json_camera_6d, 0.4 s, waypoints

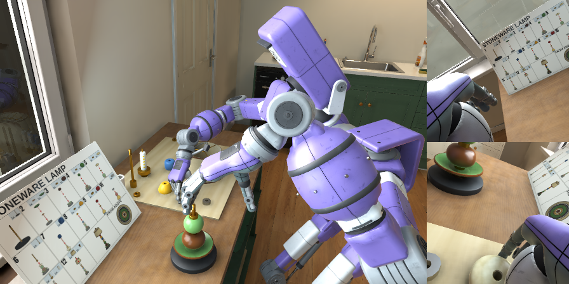R -108 203 1171, 15 93 34, -50 37 -79, 40, tips 15 9 124, 15 84 125, 6 44 66, -10 41 57. L 13 117 585, -3 90 44, 100 6 -7, 96, tips 15 12 123, 21 -106 124, 4 -106 125, -13 -107 122. Base. Camera 722, 3 -90 -44
{"right": {"position": [-0.108, 0.203, 1.171], "rotation": [0.855, 0.047, -0.516, -0.495, 0.368, -0.787], "gripper": 0.040, "thumb": [0.015, 0.009, 0.124], "index": [0.015, 0.084, 0.125], "middle": [0.006, 0.044, 0.066], "ring": [-0.010, 0.041, 0.057]}, "left": {"position": [0.013, 0.117, 0.585], "rotation": [0.089, -0.433, 0.897, 0.996, 0.065, -0.068], "gripper": 0.096, "thumb": [0.015, 0.012, 0.123], "index": [0.021, -0.106, 0.124], "middle": [0.004, -0.106, 0.125], "ring": [-0.013, -0.107, 0.122]}, "base": [0.000, 0.000, 0.000]}

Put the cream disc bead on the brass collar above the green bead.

{"right": {"position": [-0.106, 0.166, 1.123], "rotation": [0.859, 0.043, -0.510, -0.488, 0.368, -0.791], "gripper": 0.025, "thumb": [0.015, 0.024, 0.124], "index": [0.016, 0.069, 0.125], "middle": [0.006, 0.044, 0.064], "ring": [-0.010, 0.042, 0.057]}, "left": {"position": [0.014, 0.117, 0.585], "rotation": [0.089, -0.433, 0.897, 0.996, 0.065, -0.068], "gripper": 0.096, "thumb": [0.015, 0.012, 0.123], "index": [0.021, -0.106, 0.124], "middle": [0.004, -0.106, 0.125], "ring": [-0.013, -0.107, 0.122]}, "base": [0.000, 0.000, 0.000]}
